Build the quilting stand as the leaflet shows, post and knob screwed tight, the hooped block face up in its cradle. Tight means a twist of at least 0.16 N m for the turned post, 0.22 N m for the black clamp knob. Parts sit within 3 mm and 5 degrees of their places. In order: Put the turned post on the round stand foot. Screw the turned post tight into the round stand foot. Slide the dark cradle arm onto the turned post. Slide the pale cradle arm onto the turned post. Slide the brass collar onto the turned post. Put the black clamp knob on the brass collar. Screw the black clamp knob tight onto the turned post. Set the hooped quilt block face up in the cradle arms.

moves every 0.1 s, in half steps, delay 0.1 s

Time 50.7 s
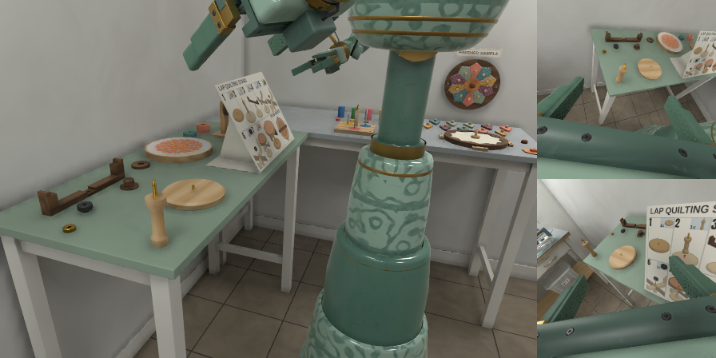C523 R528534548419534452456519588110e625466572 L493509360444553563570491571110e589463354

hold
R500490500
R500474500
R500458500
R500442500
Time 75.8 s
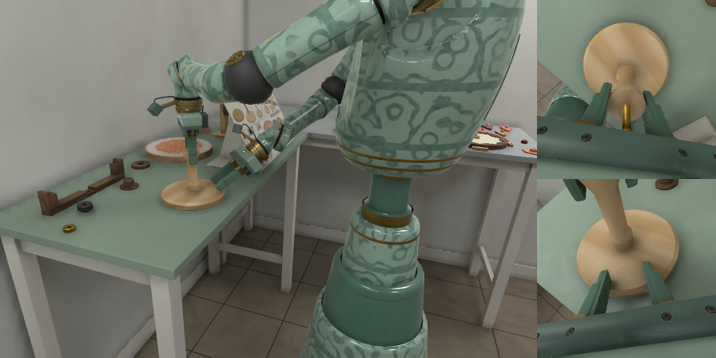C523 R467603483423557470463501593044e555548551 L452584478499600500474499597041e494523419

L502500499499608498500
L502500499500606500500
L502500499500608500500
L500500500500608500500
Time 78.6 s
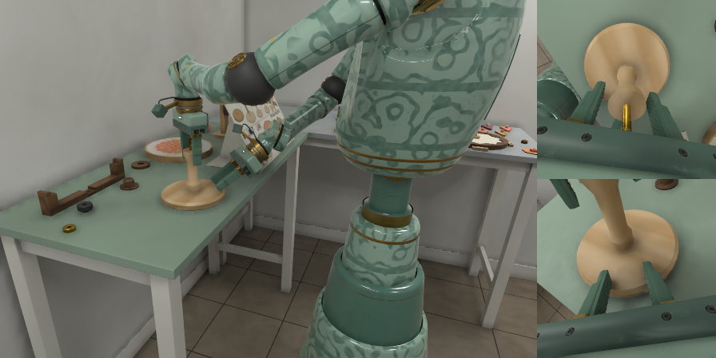C523 R467603483423557470463501593044e555547551 L452584478499600500425500567057e495524420

L498500501498394501500
L501500502498394501500
L500498500500392500500
L499500498500392500500
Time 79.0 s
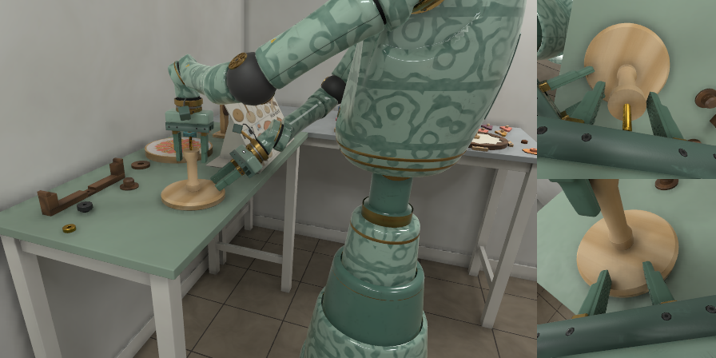C523 R467603483423557470463501593044e555547551 L452584479499600499400499502057e495524421

L499500498498394501500
L500500500498394501500
L501500502500394500500
L500500500500394500500
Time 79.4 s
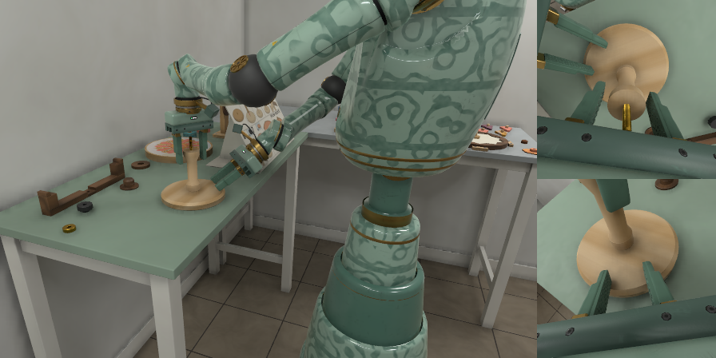C523 R467603483423557470463501593044e555547551 L452584478499600499430499428057e496525421

L500500500500394500500
L500500500500392500500
L500500500498392501500
L500500500498394501500
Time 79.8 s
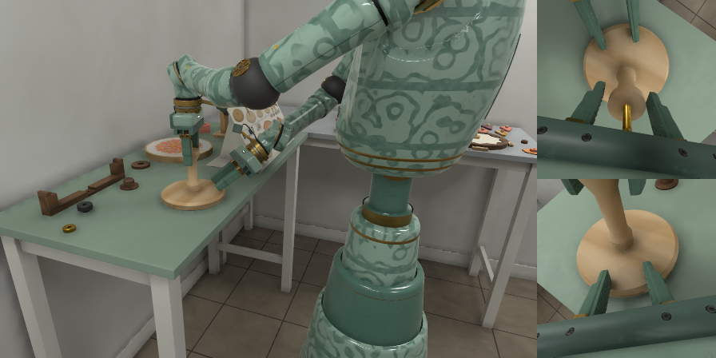C523 R467603483423557470463501593044e555547551 L452584478500600499505499400057e497526422

L501500502500394500500
L500498500501394502500
L500500500498396501500e502504499
L500500500500412500500
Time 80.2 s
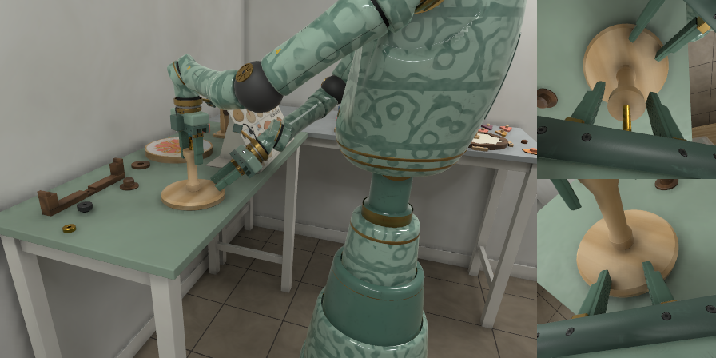C523 R467603483423557470463501593044e555547551 L452584478500600500576500434057e499528423

L500500500500436500500
L500500500500466500500
L500500500500488500500
hold
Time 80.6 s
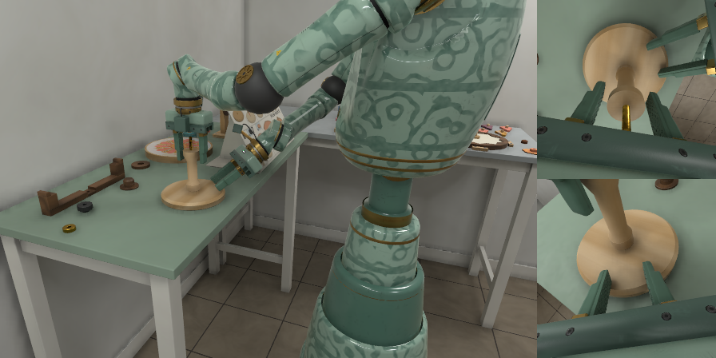C523 R467603483423557470463501593044e555548551 L452584478500600500595500469057e499528423

hold
L500500500500502500460
L500500500500502500460
L500500500500500500460
L500500500500500500490
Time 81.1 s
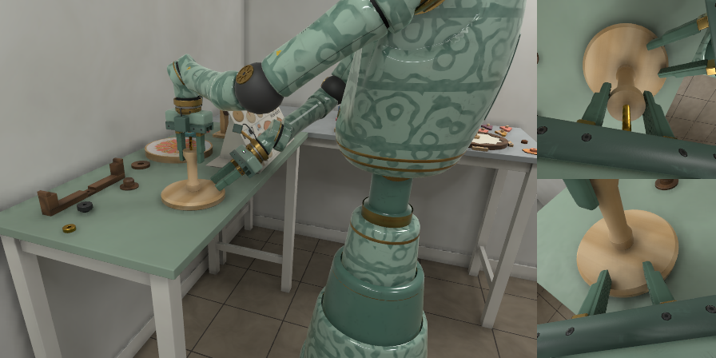C523 R467603483423557470463501593044e555548551 L452584478500600500595500469041e499528423

L500500500500504500490
L500500500500526500490
L500500500500554500500
L500500500500580500500
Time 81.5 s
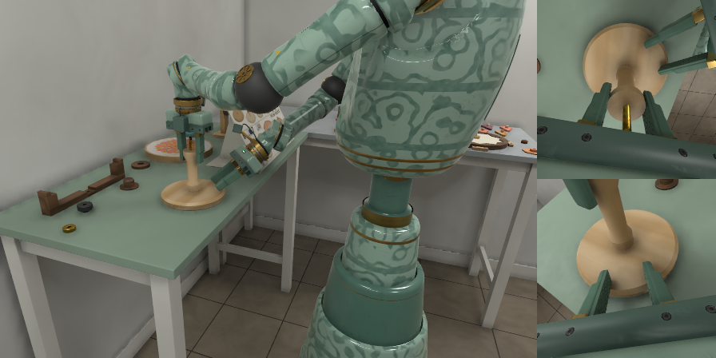C523 R467603483423557470463501593044e555548551 L452584478500600499590500456041e499528423

L500500500502598499500
L500500500502606499500
L500500500502608499500
L500500500502606499500
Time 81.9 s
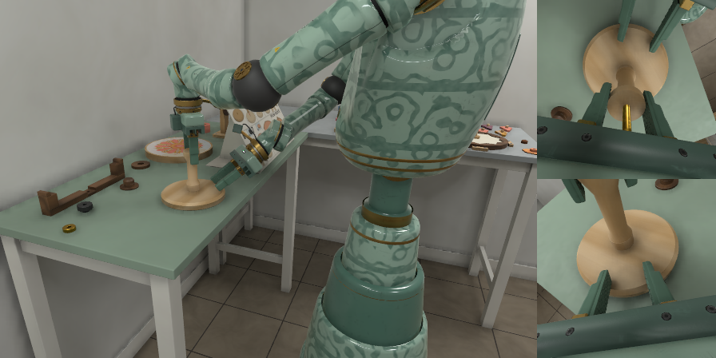C523 R467603483423557470463501593044e555548551 L452584478500600499536499407041e498527422

L501500502502606499500
L501500502502606499500
L501500502504608498500
L501500502504606498500
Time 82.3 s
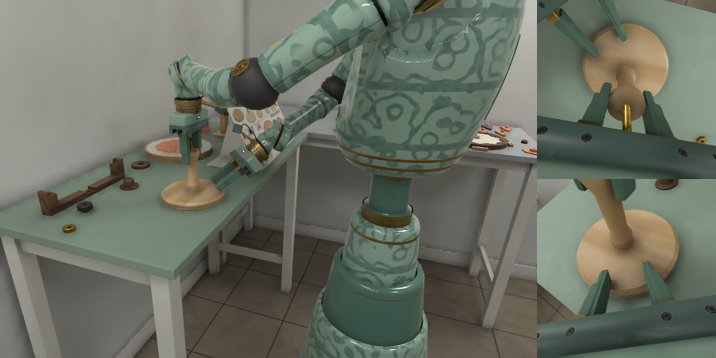C523 R467603483423557470463500593044e555548551 L452584478499600499457498410041e497526422

L501500502503606497500
L501500502503608497500
L501500502503606497500e494490496
L501500502503606497500
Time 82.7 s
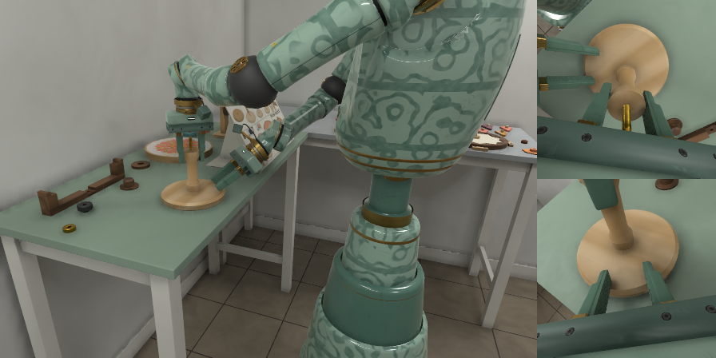C523 R467603483423557470463500593044e555548551 L452584478499600499405498469041e496525421

L501500502503606497500
L501500502500608496500
L503500501500608496500
L503500501500608496500
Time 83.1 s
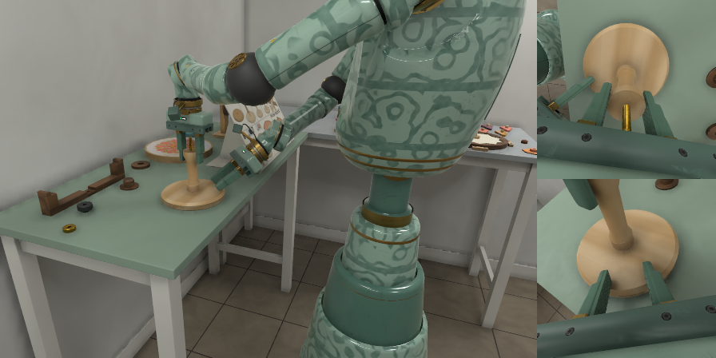C523 R467603483423557470463500593044e555547551 L452584478499600500412499548041e495524420

L503500501499606498500
L502500499499606498500
L502500499499606498500
L502500499499608498500
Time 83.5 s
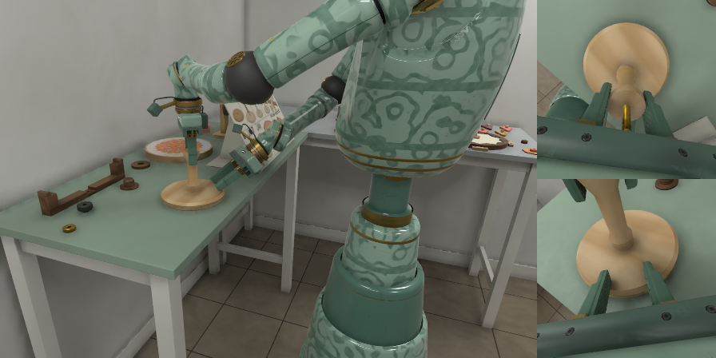C523 R467603483423557470463500593044e555547551 L452584478499600500474500597041e495523420

L500500500499608498500
L500500500499606498500
L502500499500606500500
L502500499500608500500
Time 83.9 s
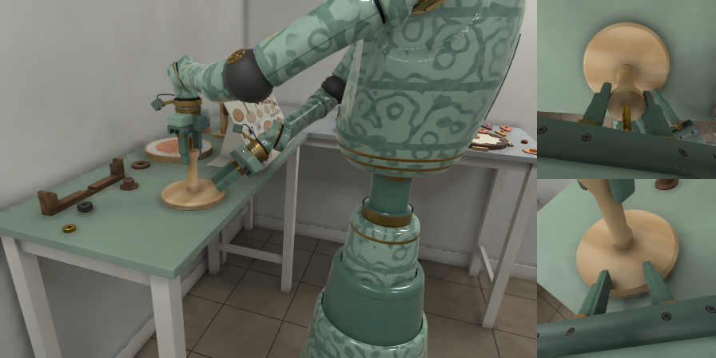C523 R467603483423557470463501593044e555547551 L452584478500600500561501579041e494523420

L500500500502604499500
L500500500502586499500
L500500500502564499500
L500500500501536497500
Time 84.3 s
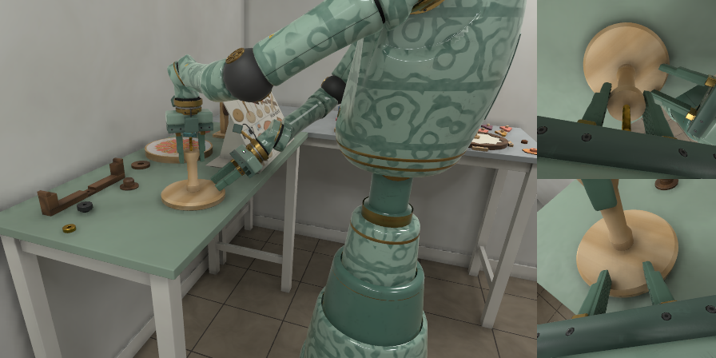C523 R467603483423557470464501593044e555547551 L452584478499600499595501530041e494522420

hold
L500500500502502499500
hold
hold
L500500500499500498516
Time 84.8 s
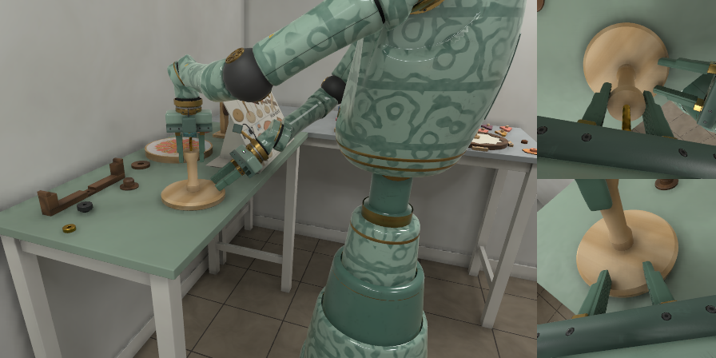C523 R467603483423557470463500593044e555547551 L452584478499600499598501520041e494522420

hold
hold
hold
L500500500502496499500
L500500500500472500500
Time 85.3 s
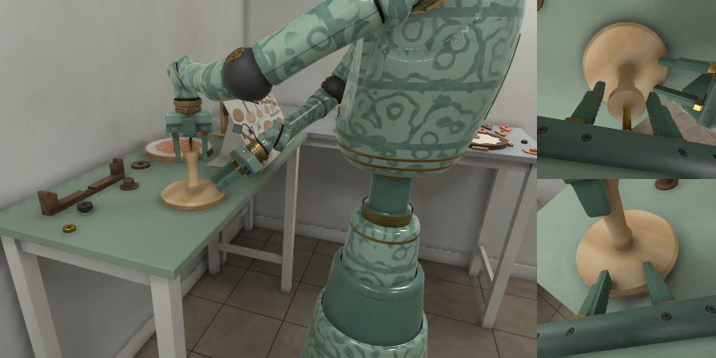C523 R467603483423557470463501593044e555547551 L452584478500600499598500520057e494522420

L500500500500446500500
L500500500501420502500
L500500500501402502500
L500500500500394500500
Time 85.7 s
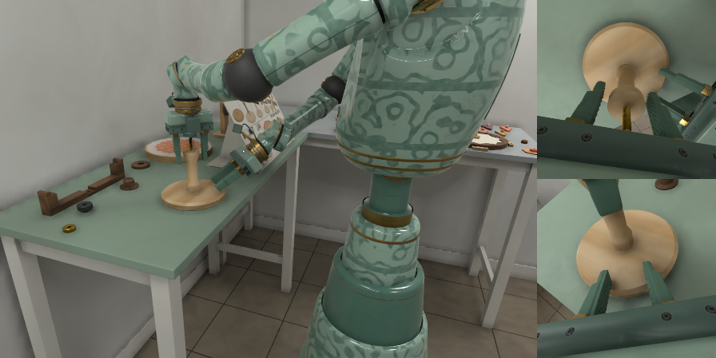C523 R467603483423557470463501593044e555547551 L452584478500600500583500555057e494523420

L500500500499392498500e498496501
L500500500498394501500
L500500500498394501500
L500500500500394500500
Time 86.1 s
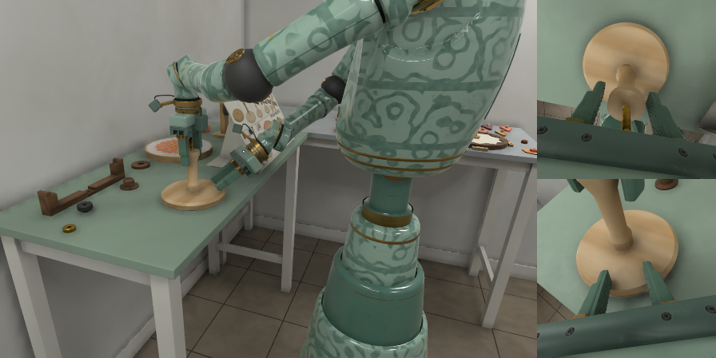C523 R467603483423557470464501593044e555547551 L452584478499600500517500598057e494523420

L500500500500394500500
L500500500500394500500
L500500500498392501500
L500498500498392501500
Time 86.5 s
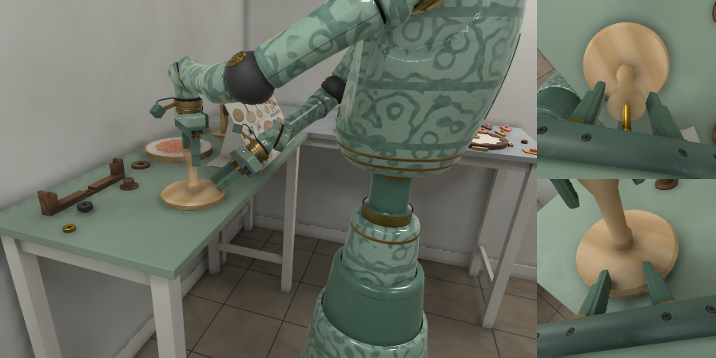C523 R467603483423557470463501593044e555547551 L452584478499600500440499580057e495524420

L500498500500394500500
L501500502500394500500
L500500500500394500500
L500500500500394500500
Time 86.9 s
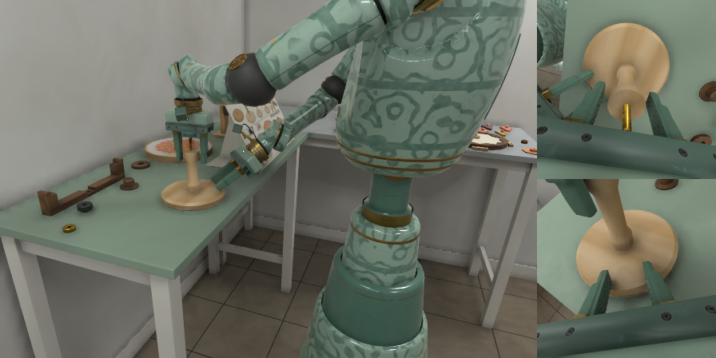C523 R467603483423557470463501593044e555547551 L452584478499600500401499511057e496524421

L500500500498392501500
L500500500498392501500
L500500500500392500500
L500500500500394500500
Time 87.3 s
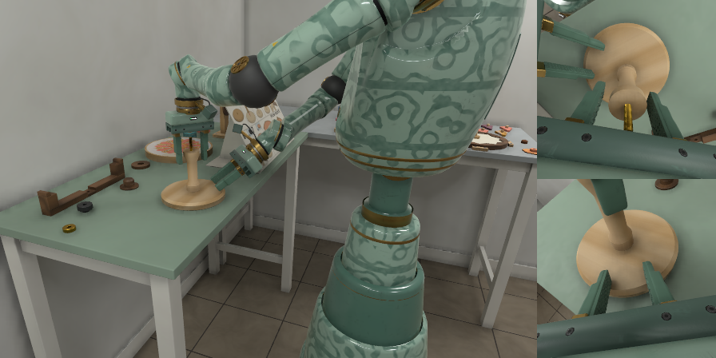C523 R467603483423557470464501593044e555547551 L452584478499600499424498435057e496525422

L500500500500394500500
L500500500500394500500
L500500500500392500500
L500500500498392501500
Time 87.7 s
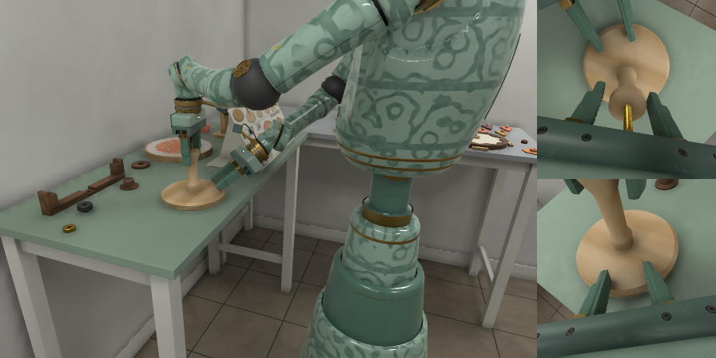C523 R467603483423557470463501593044e555547551 L452584478500600499505499400057e498527423

L500500500498394501500
L500500500500394500500
L500500500501396502500
L500500500501414502500e502504499
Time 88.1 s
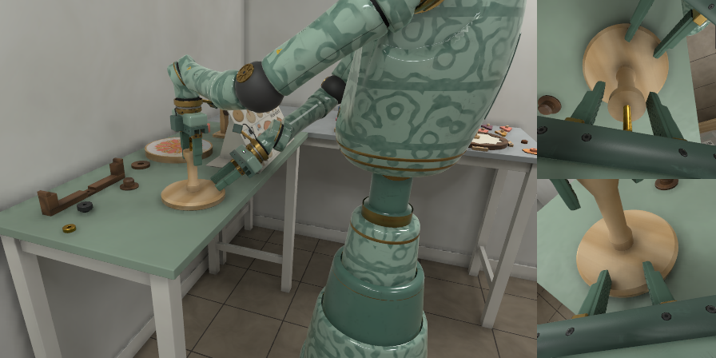C523 R467603483423557470463501593044e555547551 L452584478500600499569499428057e499528424

L500498500500436500500
L498498501500464500500
hold
hold
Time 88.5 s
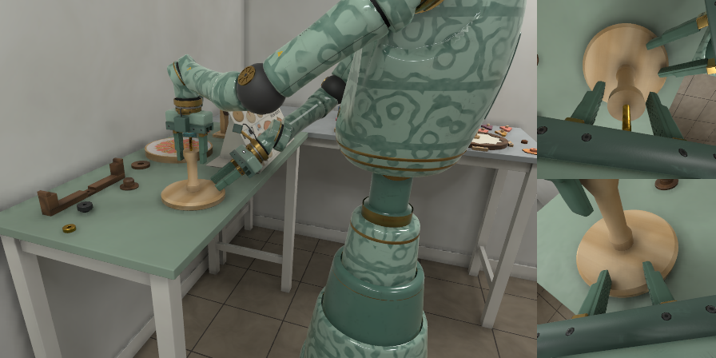C523 R467603483423557470464501593044e555547551 L452584478500600500595500470057e500529424

hold
L500500500500500500460
L500500500500500500460
L500500500500500500460
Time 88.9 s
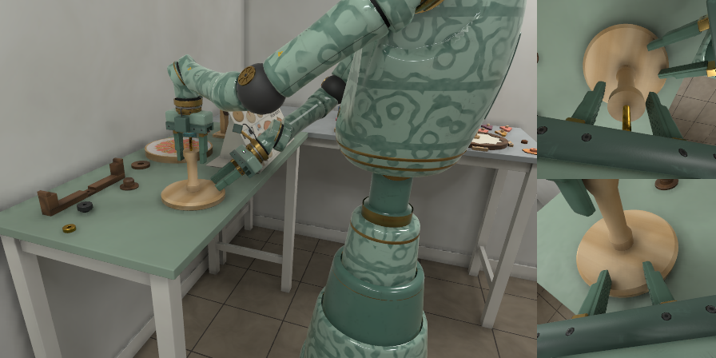C523 R467603483423557470464501593044e555547551 L452584478500600500596500470042e500529424

L500500500500500500490
L500500500500516500490
L500500500500542500490
L500500500500568500500
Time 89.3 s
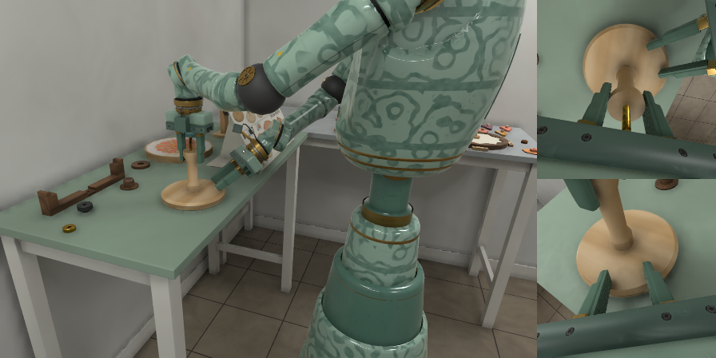C523 R467603483423557470463501593044e555547551 L452584478500600500594500466041e500529424

L500500500500590500500
L500500500500602500500
L498500501500606500500
L498500501502606499500
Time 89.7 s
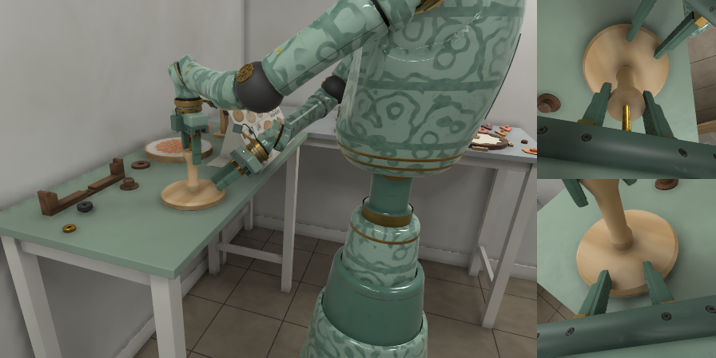C523 R467603483423557470463500593044e555547551 L452584478499600499555500417041e499528423

L498500501502606499500
L498500501502608499500
L498500501502606499500
L499500503502606499500
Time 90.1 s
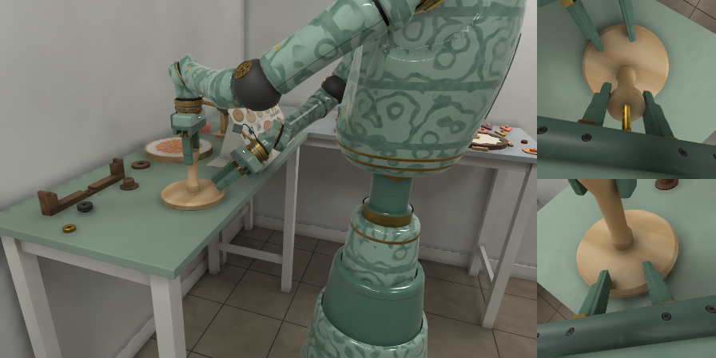C523 R467603483423557470463500593044e555547550 L452584478499600499477499403041e498527422

L499500503501608497500
L499500503501608497500
L499500503501606497500
L500500504501606497500
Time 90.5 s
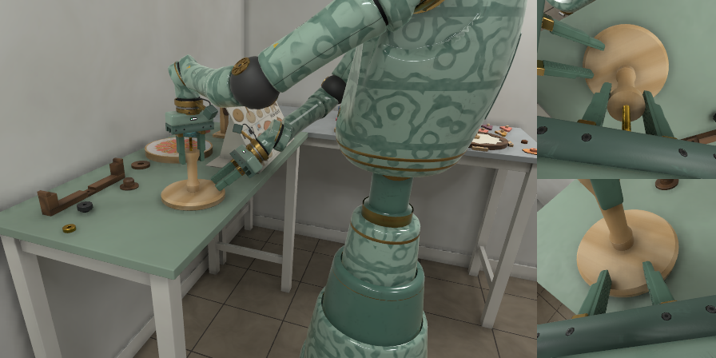C523 R467603483423557470463500593044e555547550 L452584478499600499414498450041e497526421

L500500504501606497500
L502500504501608497500
L502502504501608497500
L502502504500606496500
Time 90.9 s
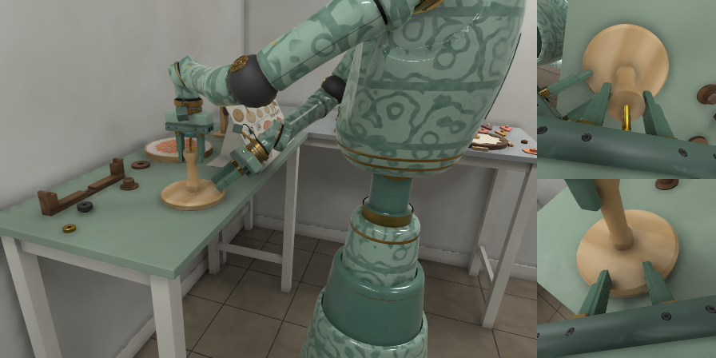C523 R467603483423557470463500593044e555547551 L452584478498600500404498528041e496525420

L503502503500606496500
L503502503498608496500
L503502503499608498500
L503502501499608498500
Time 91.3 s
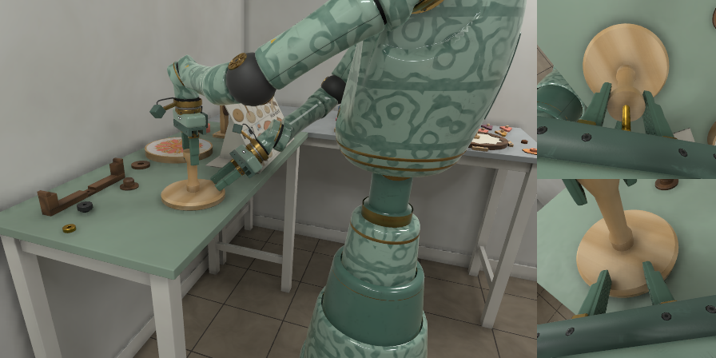C523 R467603483423557470464500593044e555547551 L452584478499600500454499589041e495524420

L503502501499606498500
L503502501499606498500
L503502501499606498500
L502502499499608498500
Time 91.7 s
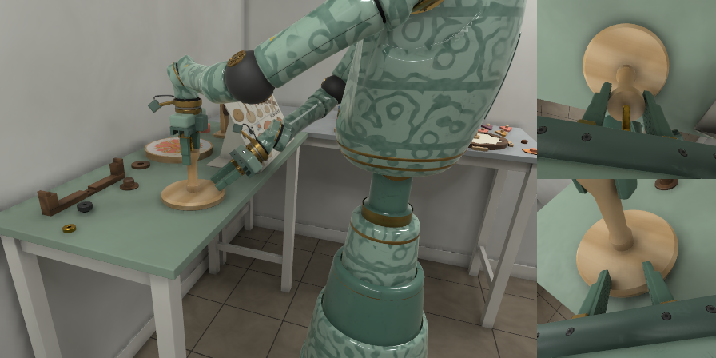C523 R467603483423557470464500593044e555547551 L452584478499600500533500594041e495523420

L502502499499608498500
L502502499499596498500
L502502499500578500500e494494496
L502502499500550500500
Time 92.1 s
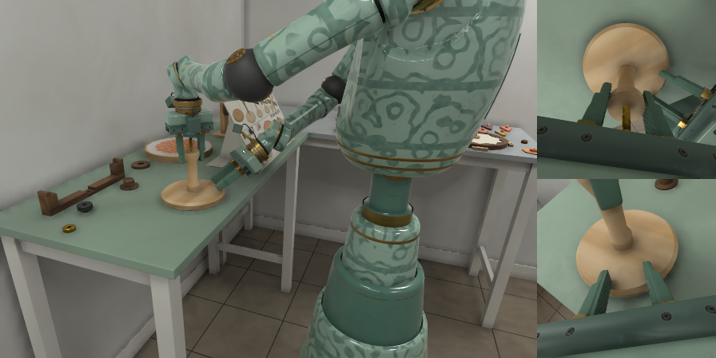C523 R467603483423557470464500593044e555547551 L452584479500600499590501543041e494522421

L501500497499522498500
hold
hold
L501500497500498500516
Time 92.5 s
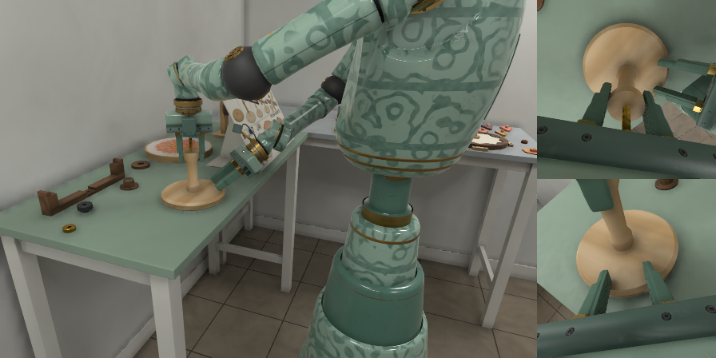C523 R467603483423557470463501593044e555547551 L452584479499600499598501521041e493522420

hold
hold
hold
L498500501499498498500
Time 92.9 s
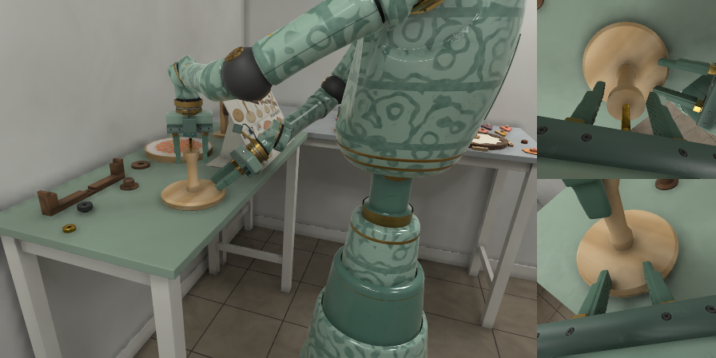C523 R467603483423557470463501593044e555547551 L452585478499600499598501522057e494522420

L498500501499484498500
L500500500500464500500
L502500499501436502500
L500500500500412500500
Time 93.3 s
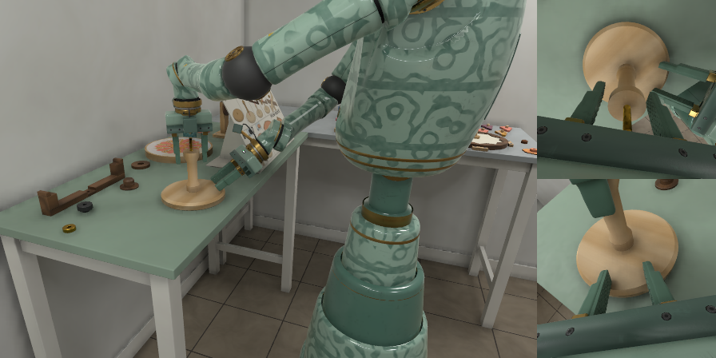C523 R467603483423557470463501593044e555547551 L452585478500600499594500535057e494522420

L497500499500402500500
L500500500498400501500
L500500500498398501500
L500500500500400500500
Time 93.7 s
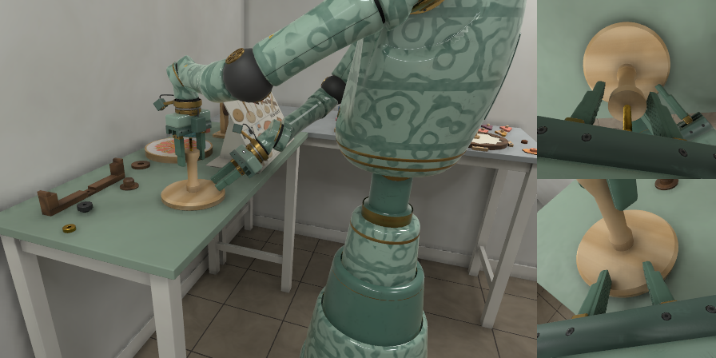C523 R467603483423557470463501593044e555547551 L452585478500600500548500587057e494522420

L500500500500400500500
L500500500498398501500
L500500500498400501500
L500500500498400501500
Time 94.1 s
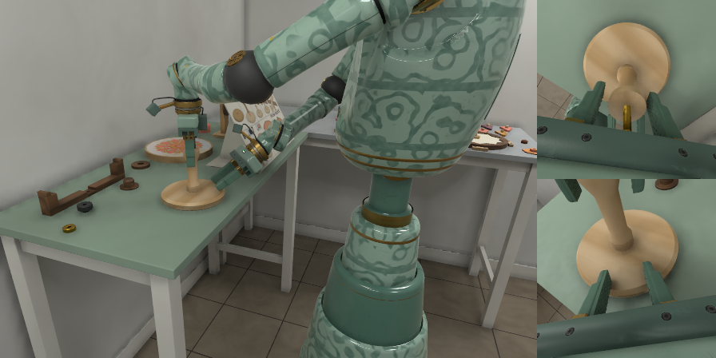C523 R467603483423557470463501593044e555547551 L452585478499600500464500593057e495523420

L500500500498400501500
L500500500500400500500
L500498500501400502500
L500498500498398501500
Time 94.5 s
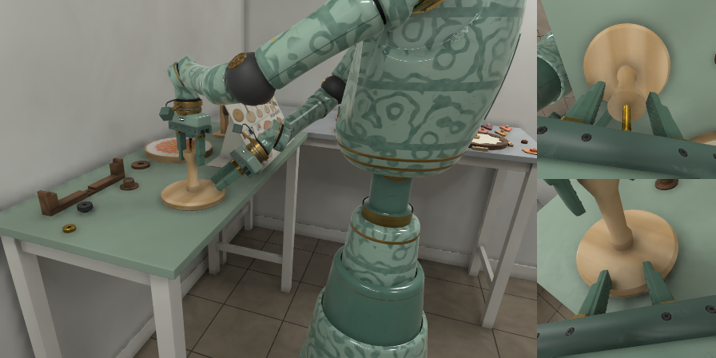C523 R467603483423557470463501593044e555547551 L452585478499600500409499542057e495524420

L500500500500398500500
L501500502500400500500
L500500500498400501500
L500500500498400501500
